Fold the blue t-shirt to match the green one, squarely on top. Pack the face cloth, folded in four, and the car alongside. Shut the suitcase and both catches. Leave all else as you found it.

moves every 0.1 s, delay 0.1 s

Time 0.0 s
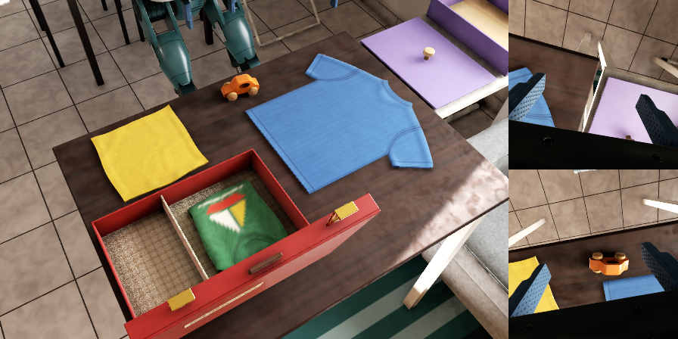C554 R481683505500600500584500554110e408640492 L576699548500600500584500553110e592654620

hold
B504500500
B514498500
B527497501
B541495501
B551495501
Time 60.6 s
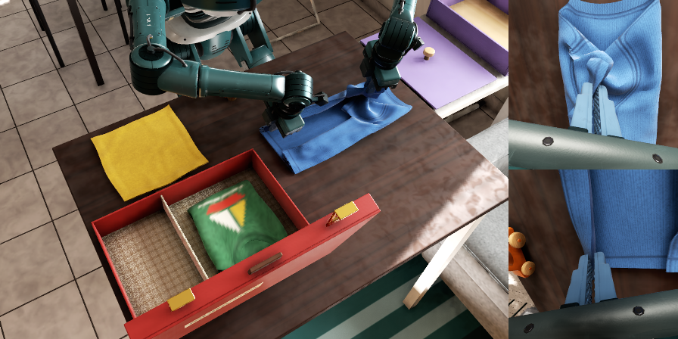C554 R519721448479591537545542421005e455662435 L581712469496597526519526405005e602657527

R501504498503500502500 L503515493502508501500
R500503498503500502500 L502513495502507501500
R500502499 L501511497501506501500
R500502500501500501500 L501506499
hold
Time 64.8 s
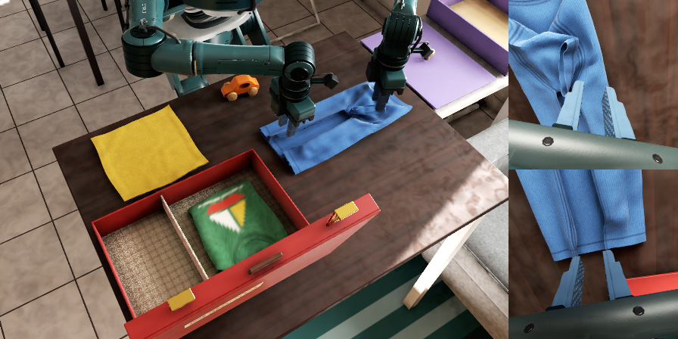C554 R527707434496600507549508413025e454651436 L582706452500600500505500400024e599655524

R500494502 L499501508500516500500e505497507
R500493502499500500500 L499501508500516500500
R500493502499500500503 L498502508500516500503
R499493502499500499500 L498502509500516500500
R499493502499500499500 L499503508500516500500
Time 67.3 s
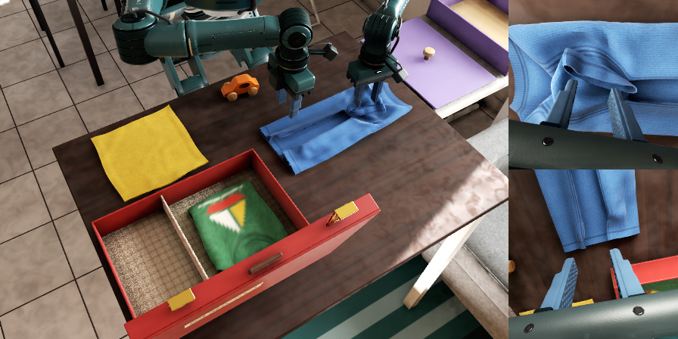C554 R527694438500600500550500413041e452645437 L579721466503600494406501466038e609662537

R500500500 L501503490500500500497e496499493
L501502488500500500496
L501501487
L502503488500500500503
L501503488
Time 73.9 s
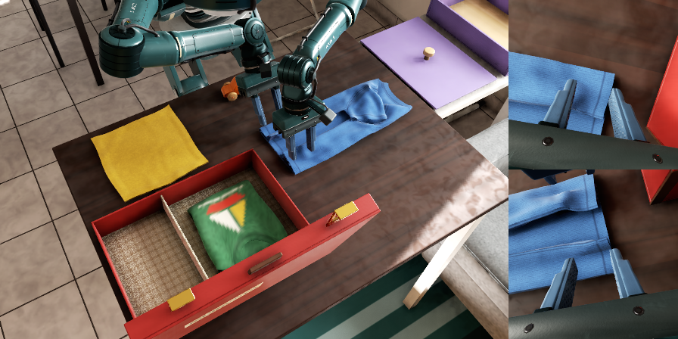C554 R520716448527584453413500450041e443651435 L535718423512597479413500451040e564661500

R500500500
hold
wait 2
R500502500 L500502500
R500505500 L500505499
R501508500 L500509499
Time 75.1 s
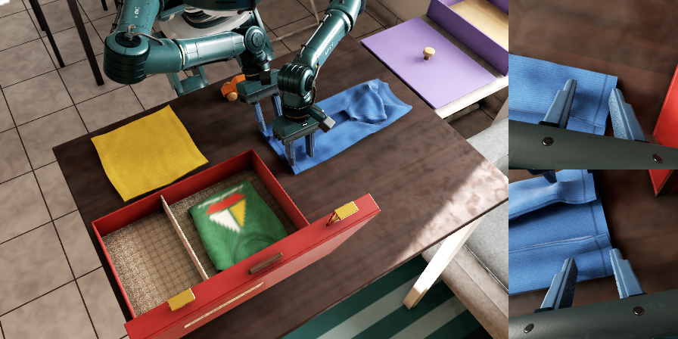C554 R520722448527584453413500450041e444655435 L535723422512597479413500451040e563664500

R501508500 L500509499
R501506500 L500507499
R500504500 L500504500
hold
hold
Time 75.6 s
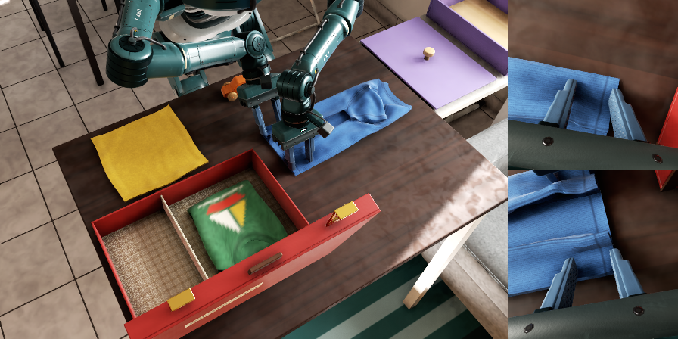C554 R520725448527583452413500450040e445657435 L535727422512597479413500451040e563666500

R501504500501500500494 L501503500500500500494
R502504501501500500490 L502503501500500500490e503498501
R503504502 L503503501e502497500
R502504502501500501493 L504503501501500500494
R502504502 L504503502
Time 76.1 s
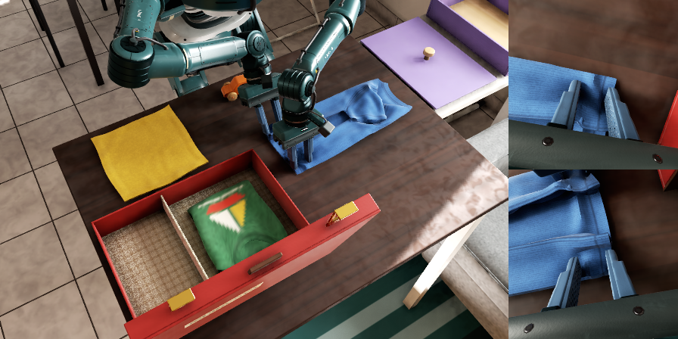C554 R521725449527583452413500450027e446657435 L536727422512597479413500451027e563665500

R502504501501500501495 L504503502500500500494
R503504501501500500500 L504503502
R502504502501500500494e505499501 L504503502500500500495
R503504502 L504503502
R503504502501500501494 L503503502501500500495
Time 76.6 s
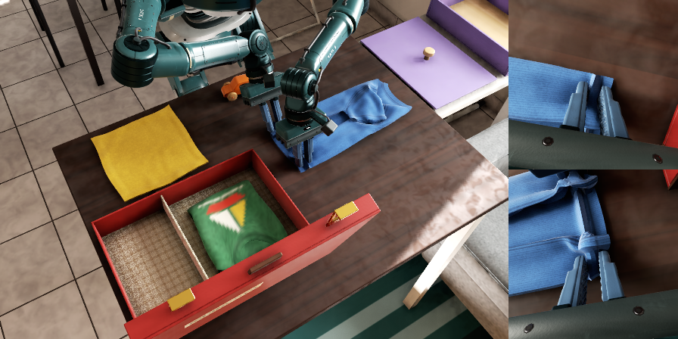C554 R522725450527583452413500450015e448657435 L537727423512597478413499451015e566665501

L504503501
R502504501 L504503501
L503503501500500500497
L502503501
hold
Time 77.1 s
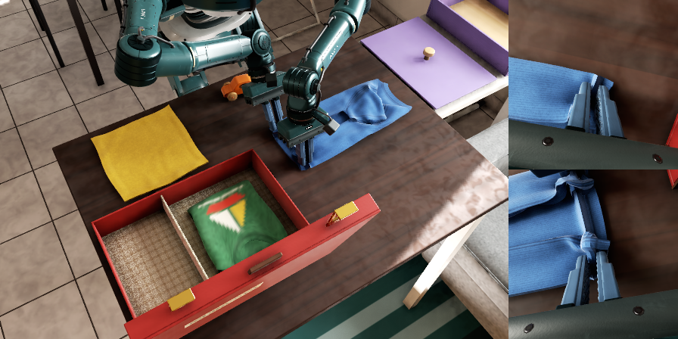C554 R523725450527584452413499451011e449656435 L538727424511597478413499451008e567665501

R500504501501500500497 L501503501501500499497
R501504501 L502503501
hold
hold
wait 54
R501499501 L502498500
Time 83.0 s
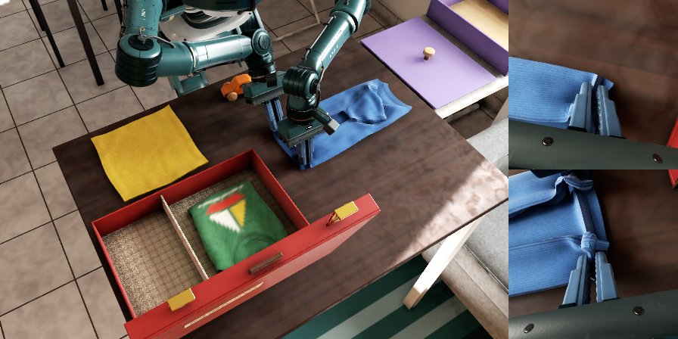C554 R523725450527584452413500451008e450656435 L538727424512597479413500451007e567665501

R501495501 L502493501500500501500
R501490501 L502489501
R501485501 L501485501500500501500
R503482501501500500500 L502482501500500502500
R505481502 L504481502
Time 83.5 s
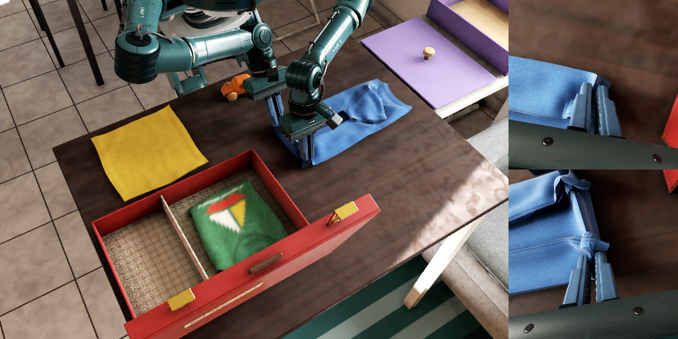C554 R524720451527584453413500451008e449654435 L539722424511597479413499451006e568663502

R506480503501500501500 L506480504500500502500
R507479505e507485503 L507479505500500502500
R510478506e510484504 L510478506500500502500
R511479507 L511480507500500502500
R512481507501500500500 L512481508500500502500
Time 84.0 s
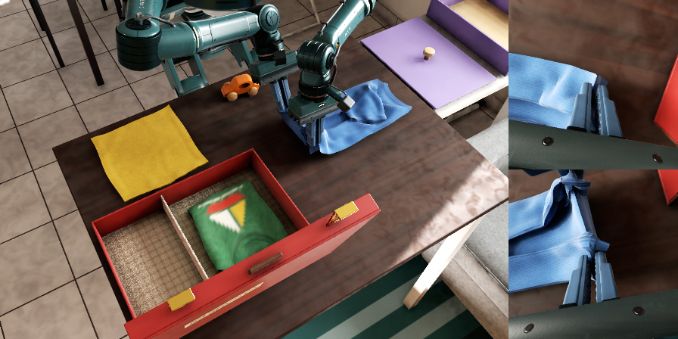C554 R528709453526585454413500450008e452648436 L543711426507597478413495451006e574657504

R514481507 L513481508500500502500
R516482509501500501500 L515482509500500502500
R517483510 L516483510500500503500e517491512
R517484511 L518485511e517490513
R518485511501500500500 L518485511500500502500
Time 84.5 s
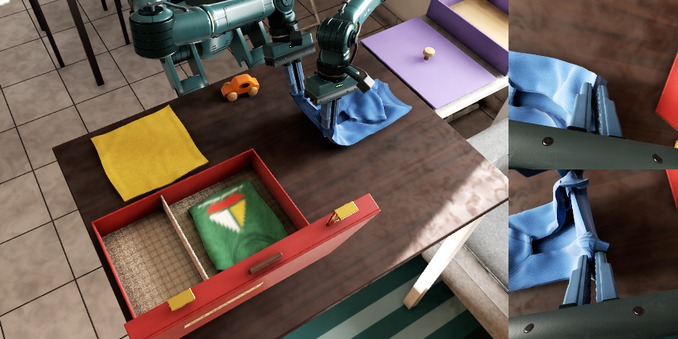C554 R536699458525586455413500451008e459643439 L551701431503598478413492451006e582653509

R519487511 L519487512500500502500
R521489512 L520489512500500502500
R521490513 L521490513500500502500
R521491513501500500500 L521491513500500502500
R521493513 L521493513500500503500
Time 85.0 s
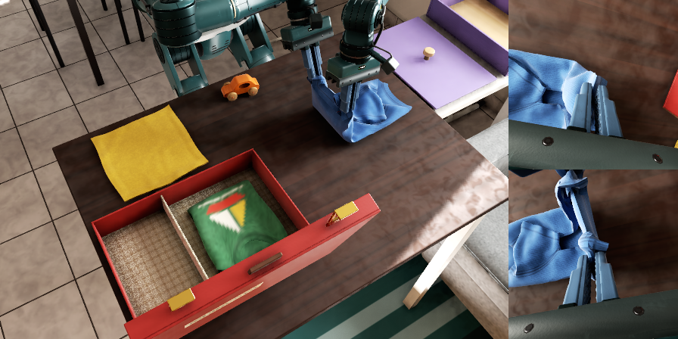C554 R546693464525586456413500451008e470639443 L561695437500598478414489451006e591651516

R522495513 L521495513
R522497513501499500500 L522498514500501502500
R522499513e521496514 L522499513500501502500
R522501513501500501500e522498514 L522501513500500502500e514501519
R522501513 L521502513500500502500
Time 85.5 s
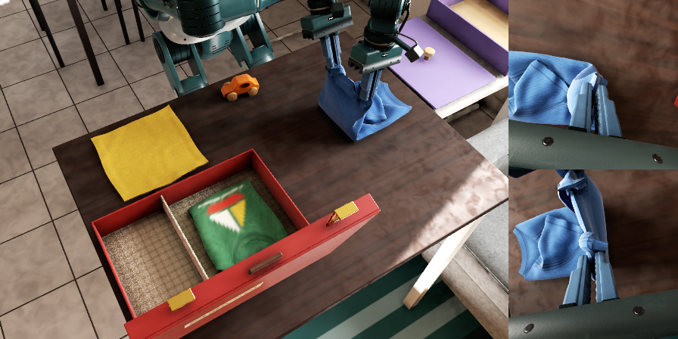C554 R558691471524587458413500450008e482638449 L573693444496597478414485451006e600652525

R520503512 L520503513500500502500
R519505512 L519505512500500502500
R517506510501500500500 L517506510500500502500
R515506509 L514506509
R509504505 L509504505500500501500
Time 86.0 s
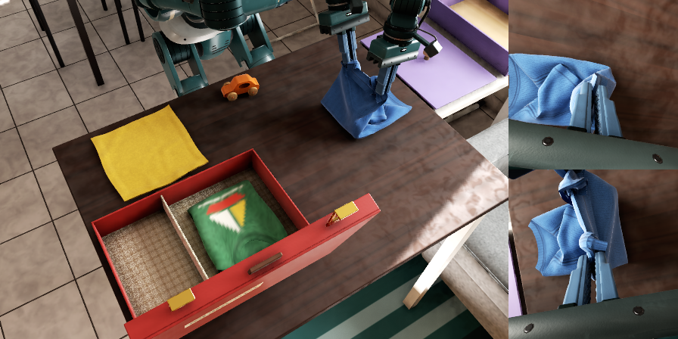C554 R568693477523588459413500451008e492639456 L583695450492597477415482451006e606654533

hold
hold
hold
hold
R508504505501500499500 L509504506499500501500
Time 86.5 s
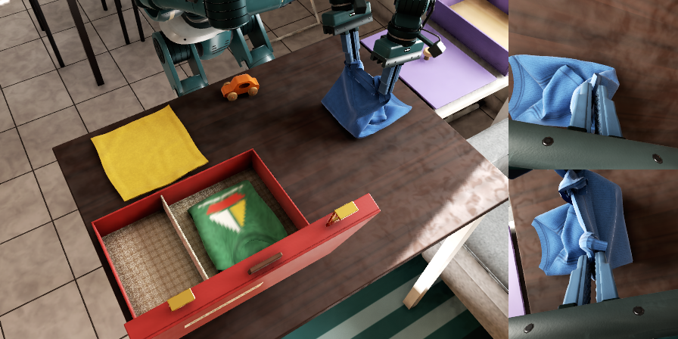C554 R569694478523588459413500451008e494640457 L584696451492597477415481451006e607655535

R517508510502500498500 L517508511
R521513513 L521512513500500502500
R519515511 L518514511500500503500
R516518510501499500500 L517518510500500503500e507507514
R516520510 L516520509499501502500
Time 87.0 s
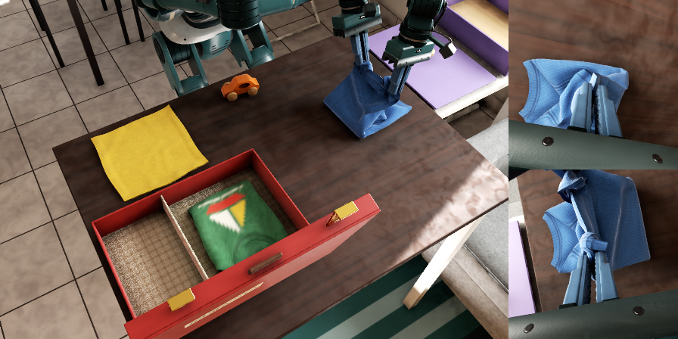C554 R577700483525588460413502451008e500644462 L592701456489597477415478451006e611658541

R514521508501500500500 L514522508500501502500
R511523507501500500500 L511523507500500503500
R508523506 L509523505
R506522504501500500500 L506521504499500502500
R504518502 L504519502
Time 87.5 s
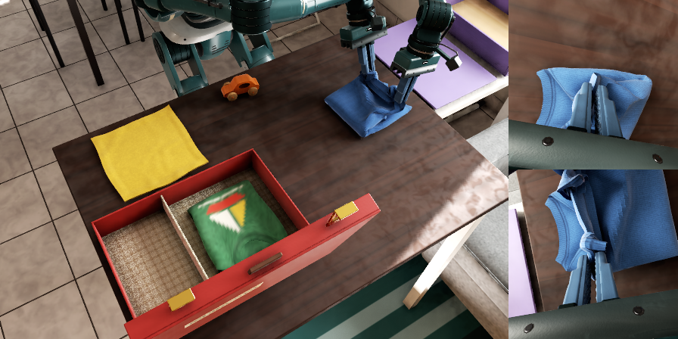C554 R583711486525589462413503450008e506651467 L599713460485596476416475452006e613664547

R502515501501500500500 L503515501500500501500
R501508501 L501509500500500501500
R500503501
hold
R500500500
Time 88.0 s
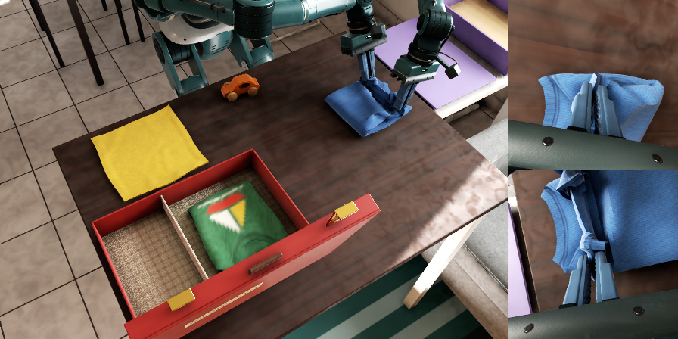C554 R584717487524590463413503450008e508654468 L600718460483595476416473452006e614667548

R500500500500500500514 L500500500500500500516
R501503500501500498500 L501501501501500499500
R502505501502500497500 L502503501502500497500
R503504501502500497500 L503503501502500496500
R505502502502500497500 L504502502502500497500
